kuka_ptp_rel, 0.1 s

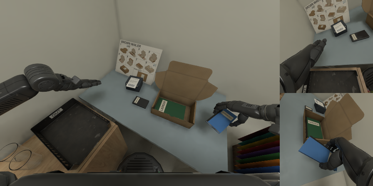R joints 84 113 -93 125 103 -45 -26, 284 -424 153, 2 1 -100, 86 50 2, 64, tips 15 8 125, 21 87 126, 4 88 125, -12 88 121, -28 85 109. L joints 59 75 -53 128 71 -70 45, 392 265 193, -8 -12 -99, -99 15 6, 30, tips 55 -104 75, 26 -143 97, 4 -154 102, -18 -145 98, -40 -123 85. Torso joints 375. Base. Head 0 49. Camera 68 0 589, 66 0 -75, 0 -100 0

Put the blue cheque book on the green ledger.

R: PTP_REL {A1 -0.27, A2 -1.66, A3 0.21, A4 -0.25, A5 -0.78, A6 0.40, A7 0.93}
R: GRIP(49.8)
L: PTP_REL {A1 -0.03, A2 0.05, A3 0.01, A4 0.02, A5 0.01, A6 0.05, A7 -0.01}
L: GRIP(29.3)
SET_base({forward -2.1, left 0.4, turn_left -0.83})
